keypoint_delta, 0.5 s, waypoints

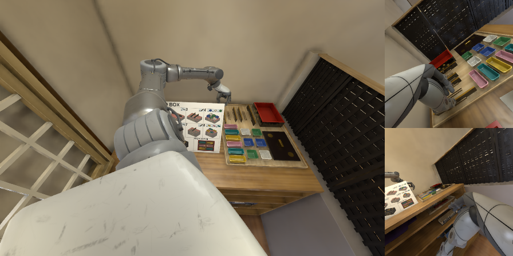R 151 639 -192, -37 52 77, 85 -14 50, 104, tips 9 -10 133, 25 112 135, 6 113 135, -11 113 131. L 205 551 707, 1 100 0, -100 1 5, 13, tips 16 -36 134, 25 -65 136, 7 -66 135, -11 -46 60. Base. Head 64 48. Camera 695, 0 75 66, 100 0 0

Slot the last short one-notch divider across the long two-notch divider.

R500500500501501499501500499t500500500i500500500m500500500r500500500 L538507500494500501503501501t500500500i500500500m500500500r500500500 B500500500
